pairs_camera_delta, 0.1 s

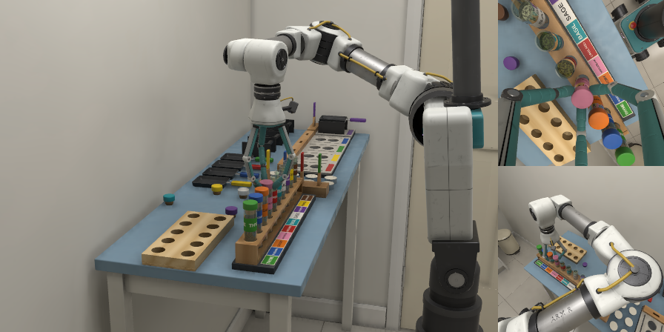R 40 41 1512, 0 95 31, 19 30 -93, 24, tips 0 -17 197, 16 10 198, -16 10 199. Base. Camera 1467, 0 -96 -29

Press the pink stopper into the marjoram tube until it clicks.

position x=+1 y=+12 z=+4 rotation rx=-1.1 ry=+0.0 rz=+0.0 grip=+26 thumb thumb_x=+0 thumb_y=+35 thumb_z=-15 index index_x=-48 index_y=-27 index_z=-30 middle middle_x=+49 middle_y=-29 middle_z=-31 | base forward=+0 left=+0 turn_left=+0.0
